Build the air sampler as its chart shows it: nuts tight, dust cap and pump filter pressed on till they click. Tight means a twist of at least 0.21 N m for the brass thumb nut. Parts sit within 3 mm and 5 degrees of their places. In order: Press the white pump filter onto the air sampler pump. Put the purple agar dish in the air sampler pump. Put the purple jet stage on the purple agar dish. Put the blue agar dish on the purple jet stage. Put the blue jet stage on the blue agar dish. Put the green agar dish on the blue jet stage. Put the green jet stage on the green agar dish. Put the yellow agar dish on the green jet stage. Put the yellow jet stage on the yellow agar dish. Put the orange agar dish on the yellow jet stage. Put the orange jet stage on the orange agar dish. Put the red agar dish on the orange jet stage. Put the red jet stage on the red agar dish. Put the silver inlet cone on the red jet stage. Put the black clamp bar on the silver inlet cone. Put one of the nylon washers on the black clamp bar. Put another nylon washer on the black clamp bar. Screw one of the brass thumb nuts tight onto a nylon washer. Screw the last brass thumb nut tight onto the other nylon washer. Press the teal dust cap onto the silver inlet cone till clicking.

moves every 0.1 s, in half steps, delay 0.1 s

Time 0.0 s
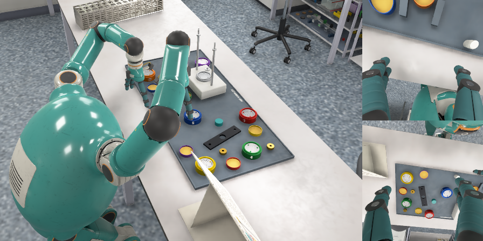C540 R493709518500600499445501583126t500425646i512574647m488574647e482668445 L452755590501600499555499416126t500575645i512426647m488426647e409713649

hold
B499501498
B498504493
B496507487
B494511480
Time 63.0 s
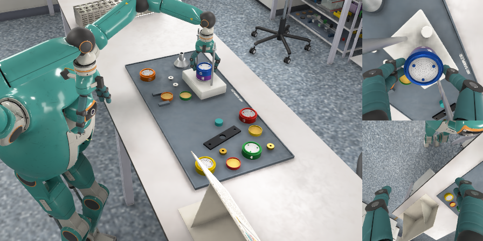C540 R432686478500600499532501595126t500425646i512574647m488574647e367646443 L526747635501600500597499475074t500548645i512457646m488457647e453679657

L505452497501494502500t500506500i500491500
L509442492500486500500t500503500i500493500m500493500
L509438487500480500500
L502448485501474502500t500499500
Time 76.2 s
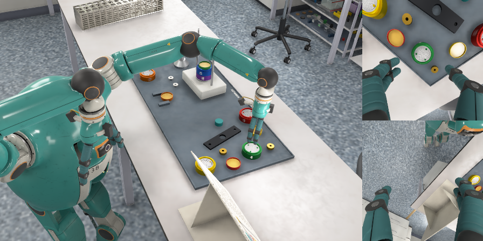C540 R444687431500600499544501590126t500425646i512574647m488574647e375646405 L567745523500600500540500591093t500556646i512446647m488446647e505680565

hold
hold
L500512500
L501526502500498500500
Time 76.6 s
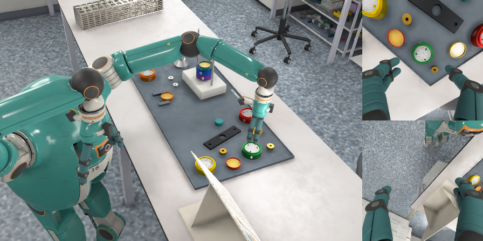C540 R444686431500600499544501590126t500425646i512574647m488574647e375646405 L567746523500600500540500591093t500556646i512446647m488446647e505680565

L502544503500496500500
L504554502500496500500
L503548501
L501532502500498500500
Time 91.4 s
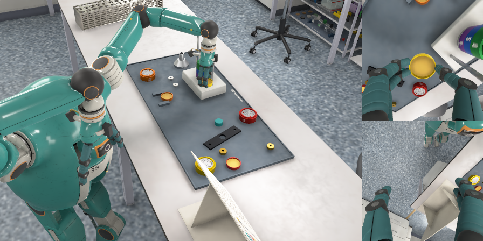C540 R443686431500600499544501590126t500425646i512574647m488574647e375646405 L522739600501600499538500592048t500534645i512468646m488469646e451687633

L472476579501502502500
L482474584501504502500
L496478580
L512486572501502502500e504502500
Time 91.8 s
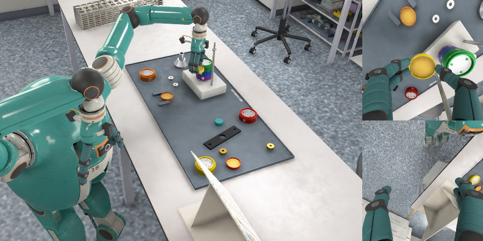C540 R443686431500600499544501590126t500425646i512574647m488574647e375646405 L516733618500600499540500592048t500534645i512468646m488469646e443688635

L532494563e525500494
L544498555502502499500
L542502544
L532504532
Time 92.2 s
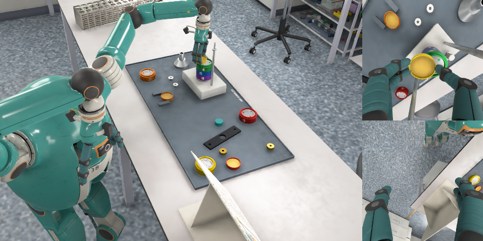C540 R444687431500600499544501590126t500425646i512574647m488574647e375646405 L523732631500600500541500591048t500534645i512468646m488469646e450687633

L517502515
L505500504
hold
hold
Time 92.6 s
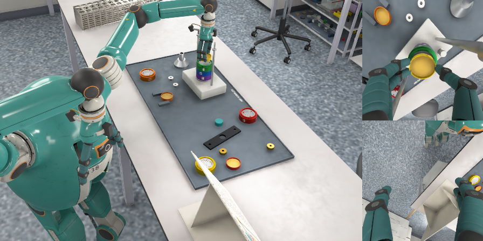C540 R443686431500600499544501590126t500425646i512574647m488574647e375646405 L526733634500600500541500591048t500534645i512468646m488469646e452686632

L500510500
L499520498503500501500
L499520498
L500514500
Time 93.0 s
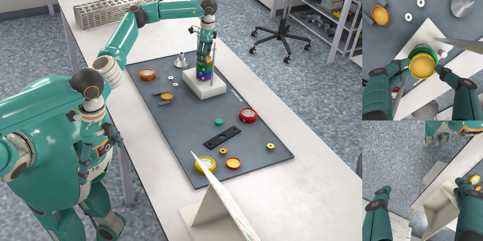C540 R444686431500600499544501590126t500425646i512574647m488574647e375646405 L526736634500600502541499591048t500534645i512468646m488469646e451686632

L502510499
L502508499
L500504500
L500504500
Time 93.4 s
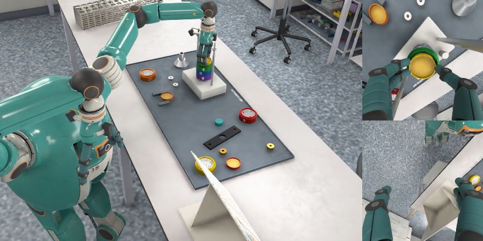C540 R443686431500600499544501590126t500425646i512574647m488574647e375646405 L526737634500600501541499591048t500534645i512468646m488469646e451686632

hold
hold
L501502502500502500500t500495499i500504499m500504499
Lt500498500i500501500m500501500
L498500501t500501500i500499500m500499500
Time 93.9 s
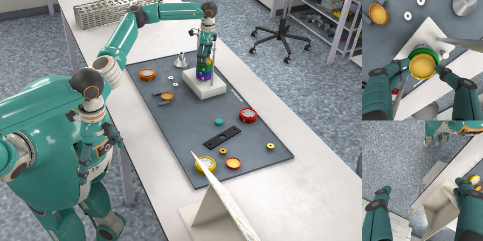C540 R443686431500600499544501590126t500425646i512574647m488574647e375646405 L526738634500600501542499591048t500534645i512468646m488468646e451686632

L498494501t500502500i500498500m500498500
L500482500t500504500i500497500m500497500
L497472495t500504500i500496500m500496500
L484468475500498500500t500511500i500488500m500488500
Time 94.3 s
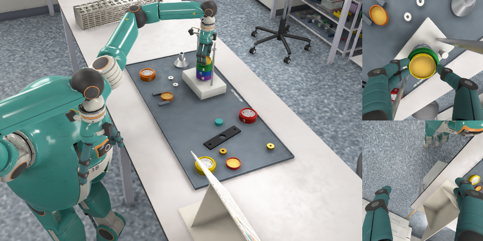C540 R443686431500600499544501590126t500425646i512574647m488574647e375646405 L526735634500600501542499591054t500537646i512466646m488466646e451686632

L471470454t500518500i500481500m500480500e479510508
L466480434t500516500i500483500e478514509
L466494420e481508507
L472508407500502500500i500495500e492504503
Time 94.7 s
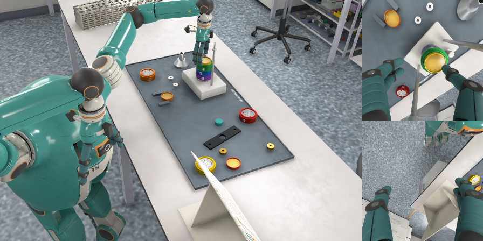C540 R443686431500600499544501590126t500425646i512574647m488574647e375646405 L520730623501600501541498591088t500553646i512448647m488448647e447688634

L478518401498504501500m500498500e503500498
L484522399498504501500e516496495
L489522399498504501500e526496493
L491524399498504501500
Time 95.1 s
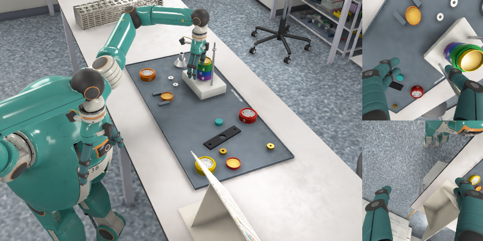C540 R443686431500600499544501590126t500425646i512574647m488574647e375646405 L516733601501600501543498590093t500555646i512446647m488446647e449688633

L493526398498504501500
L496524399498506501500
L498524400498506501500
L500524398498504501500
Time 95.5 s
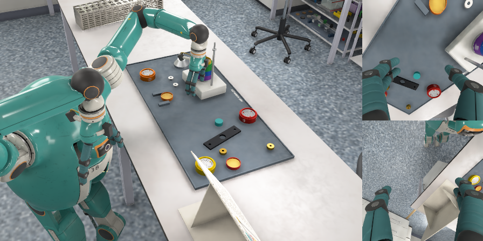C540 R444686431500600499544501590126t500425646i512574647m488574647e375646405 L514739578500600501547499588093t500555646i512445647m488445647e461684628

L503524399497504499500
L505526398499506498500
L507526399500506500500
L509526398498504501500
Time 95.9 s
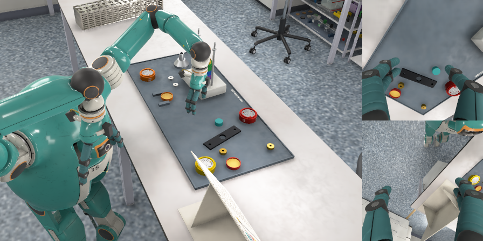C540 R443686431500600499544501590126t500425646i512574647m488574647e375646405 L515745556500600501550499587093t500555646i512445647m488445647e477680617

L510526399497504499500e568488427
L511526401497504499500e564488422
L513524400499506498500
L513526400500506500500
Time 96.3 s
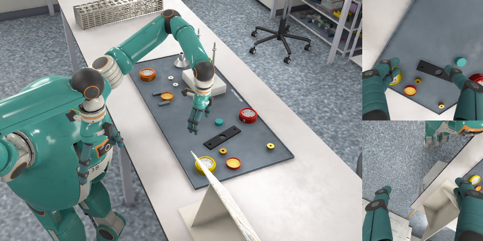C540 R444687431500600499544501590126t500425646i512574647m488574647e375646405 L517750533500600501553499585093t500555646i512445647m488445647e492678600

L513526400
L512528403497504499500
L512526410497504499500
L509518431
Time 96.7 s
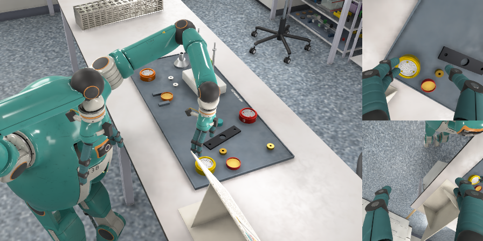C540 R444686431500600499544501590126t500425646i512574647m488574647e375646405 L519756511500600500556500583093t500555646i512445647m488445647e502681580

L505512455500502500500
L503506479
hold
hold
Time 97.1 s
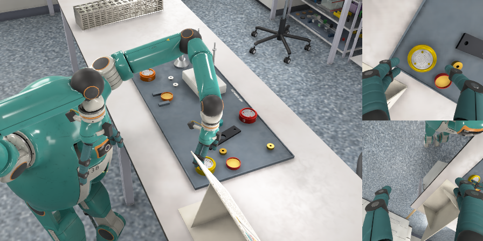C540 R443686431500600499544501590126t500425646i512574647m488574647e375646405 L521759503500600501556500583093t500555646i512445647m488445647e504682574

hold
L497518502499500498500
L494536501e503510501
L494544501497500499500e503512498
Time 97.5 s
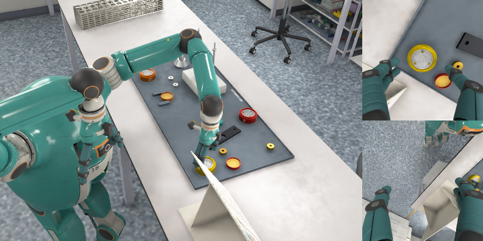C540 R443686431500600499544501590126t500425646i512574647m488574647e375646405 L520761503500600500556500583093t500555646i512445647m488445647e505683574

L498542501
L498536501
L500524500
L500510500
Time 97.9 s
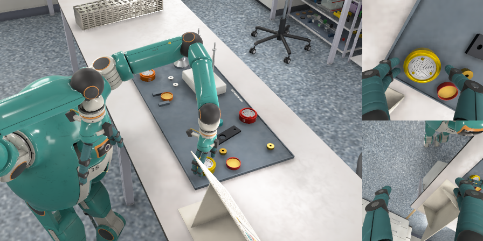C540 R444686431500600499544501590126t500425646i512574647m488574647e375646405 L520770503501600499557501582093t500555646i512445647m488445647e505686573

hold
hold
L500500500500502500500t500491500i500508500m500508500
Lt500487500i500511500m500512500
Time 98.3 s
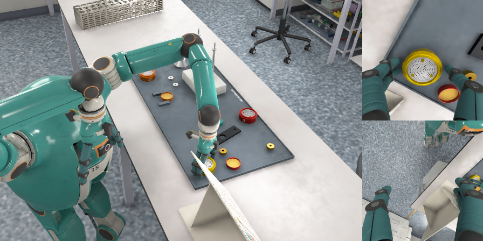C540 R443686431500600499544501590126t500425646i512574647m488574647e375646405 L520770503501600499557501582091t500554646i512446647m488446647e505686574

Li500511500m500512500
Li500511500m500512500
Lt500508500i500505500m500505500
Lt500506500i500501500m500502500
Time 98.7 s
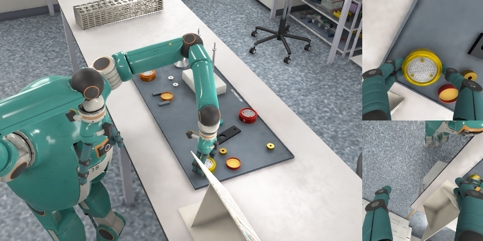C540 R443686431500600499544501590126t500425646i512574647m488574647e375646405 L520770503501600499557501582072t500546646i512457647m488458647e505686573

Lt500497500i500503500m500504500
L498496501t500487499i500509499m500509499
L500486507500498500500t500486499i500511499m500511499
L498470515t500484498i500514498m500515498
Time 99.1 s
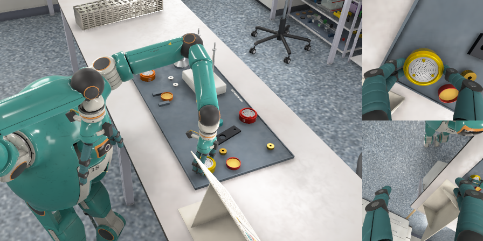C540 R444686431500600499544501590126t500425646i512574647m488574647e375646405 L520769504501600499557500582069t500546646i512460647m488460647e505685574

L495454536t500484498i500515498m500515498
L495442560500498500500
L493444580500496500500
L491454591
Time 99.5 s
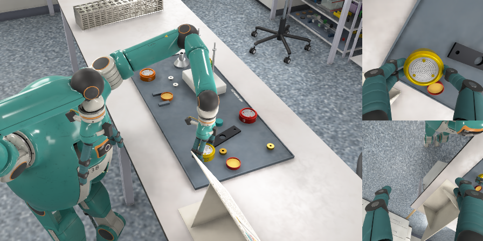C540 R443686431500600499544501590126t500425646i512574647m488574647e375646405 L518758516501600499555501583068t500546645i512460647m488461647e499681588

L491464595503496501500
L491468598503496501500
L491470598501496502500
L492472600501496502500
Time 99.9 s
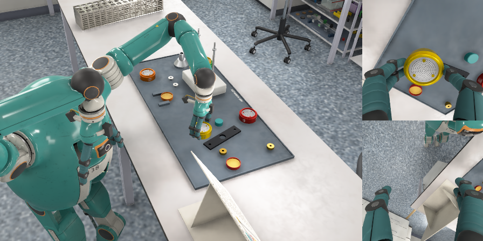C540 R444686431500600500544501590126t500425646i512574647m488574647e375646405 L516751538501600499553500585068t500546645i512461647m488461647e487680607

L494474600500496500500
L494474600500496500500
L496472599503496501500
L496472599503496501500
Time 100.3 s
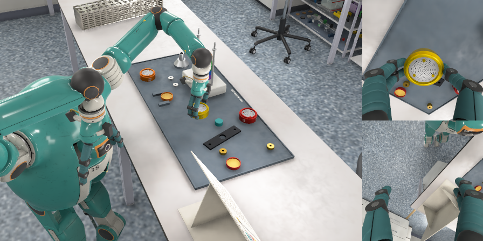C540 R443686431500600500544501590126t500425646i512574647m488574647e375646405 L515745560501600499550500586068t500546645i512461647m488461647e471681622

L499474600501496502500
L499474600501496502500e436520538
L500474599500496500500e442522532
L502474598502496499500e448520526
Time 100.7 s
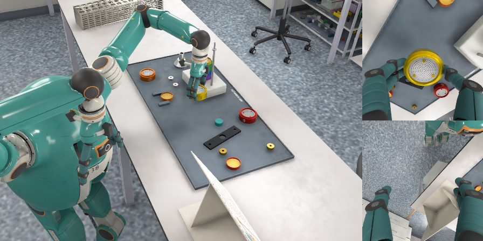C540 R444687431500600500544501590126t500425646i512574647m488574647e375646405 L515739582500600499548501588068t500546645i512461647m488461647e457685630

L503472599503496501500
L504474601501496502500
L506474600500496500500
L506476600502496499500
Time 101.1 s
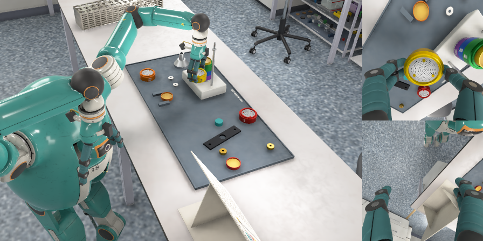C540 R444686431500600499544501590126t500425646i512574647m488574647e375646405 L516733604500600499545501589068t500546645i512461647m488461647e447688634

L509480598503496501500e484508505
L516482594502496499500e501508502
L530490585502496499500
L539498574
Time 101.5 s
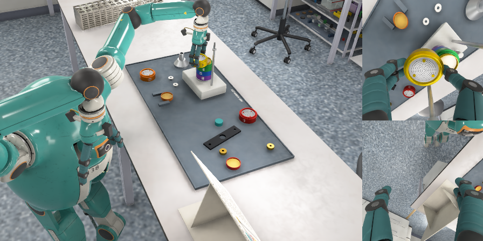C540 R443686431500600499544501590126t500425646i512574647m488574647e375646405 L520730625500600499542501591068t500546645i512461647m488461647e447688634

L538504554501498502500
L530508533
L517506515
hold
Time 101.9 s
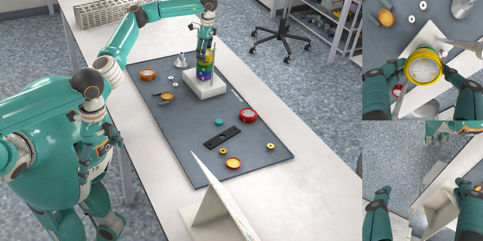C540 R444686431500600499544501590126t500425646i512574647m488574647e375646405 L526731634499600499541501591068t500546645i512461647m488461647e452686632

hold
L500500500502500499500
L502502499
L499512498500500496500
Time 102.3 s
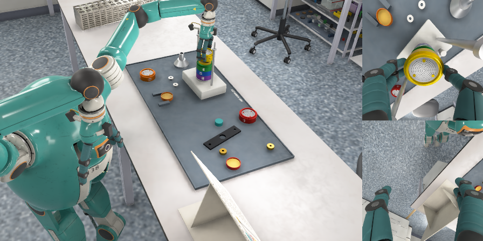C540 R443686431500600499544501590126t500425646i512574647m488574647e375646405 L526731634500600500541500591068t500546645i512461647m488461647e452686632

L499524498500500493500
L498526501
L500520500
L500514500
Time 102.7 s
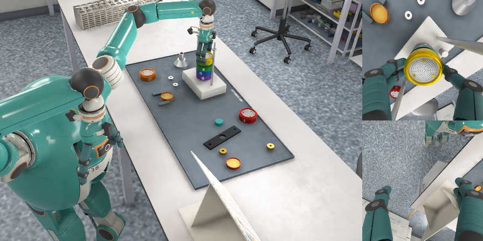C540 R443686431500600499544501590126t500425646i512574647m488574647e375646405 L526736634503600500541499591068t500546645i512461647m488461647e450687633

L500510500
L500508500
L499508498
hold
